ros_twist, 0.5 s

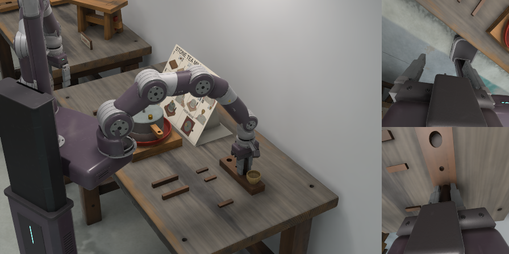R 460 -455 50, 1 0 -100, 92 -39 1, 27. L 302 357 244, 0 0 -100, 0 -100 0, 94. Base. Camera -1076 -1313 1395, 68 49 -55, 59 -81 0

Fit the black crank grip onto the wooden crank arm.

right_twist: {linear: {x: -0.015, y: 0.071, z: 0.132}, angular: {x: 0.00, y: 0.00, z: 0.00}}
right_gripper: {position: 0.000}
left_twist: {linear: {x: 0.000, y: 0.000, z: 0.000}, angular: {x: 0.00, y: 0.00, z: 0.00}}
left_gripper: {position: 0.094}
cmd_vel: {linear: {x: 0.000, y: 0.000}, angular: {z: 0.000}}
